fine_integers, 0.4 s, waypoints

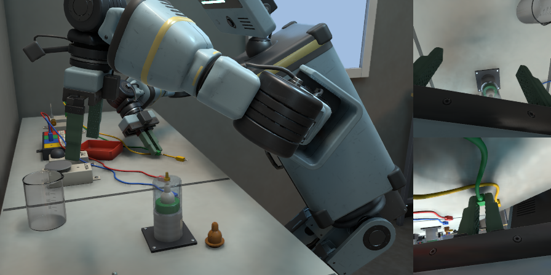R 426 -54 887, -54 45 -71, -64 -77 -1, 10. L 483 469 1076, 17 1 -99, 0 -100 -1, 110. Base. Camera 295 1112 1273, -2 -96 -29, -100 2 1
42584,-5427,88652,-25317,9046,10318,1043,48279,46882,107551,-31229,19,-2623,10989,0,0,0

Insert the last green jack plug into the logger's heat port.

48260,-7256,97341,-27872,5934,5158,0,48287,46891,107531,-31230,21,-2628,10990,8,12,3
